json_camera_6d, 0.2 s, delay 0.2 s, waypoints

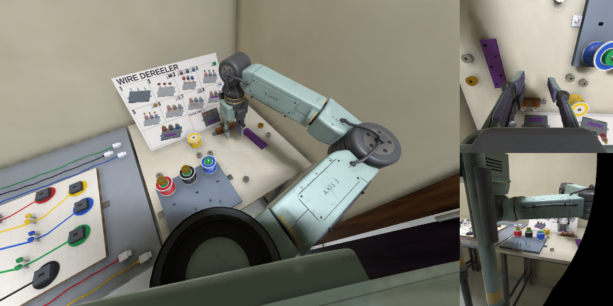R 14 -83 628, 0 60 80, -83 44 -34, 43. Base. Head -10 54. Camera 1340, 0 -59 -81
{"arm": {"position": [0.014, -0.083, 0.628], "rotation": [0.555, 0.665, -0.500, -0.832, 0.441, -0.336], "gripper": 0.043}, "base": [0.000, 0.000, 0.000], "head": [-0.166, 0.938]}

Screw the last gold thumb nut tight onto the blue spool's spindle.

{"arm": {"position": [0.095, -0.131, 0.696], "rotation": [0.971, 0.191, -0.140, -0.237, 0.784, -0.574], "gripper": 0.043}, "base": [0.000, 0.000, 0.000], "head": [-0.150, 0.935]}
